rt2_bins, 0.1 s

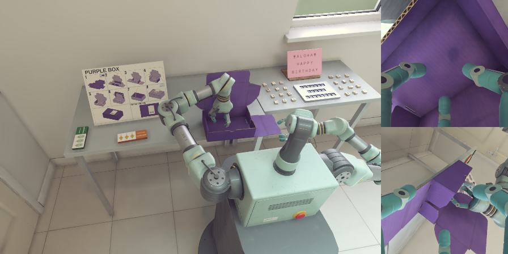R 344 -197 871, 30 90 -32, 10 31 95, 85, tips 0 -50 147, 44 25 147, -43 25 147. L 485 66 864, 2 -3 -100, 25 97 -2, 56, tips 0 36 147, 31 -18 147, -31 -18 147. Base. Camera -358 354 1724, 69 -10 -72, -16 -99 -2

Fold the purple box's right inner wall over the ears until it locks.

0 123 123 111 131 127 124 103 128 128 128 128 128 128 128 128 128 128 128 121 128 128 128 155 128 128 128 128 128 128 128 128 128 128 128 128
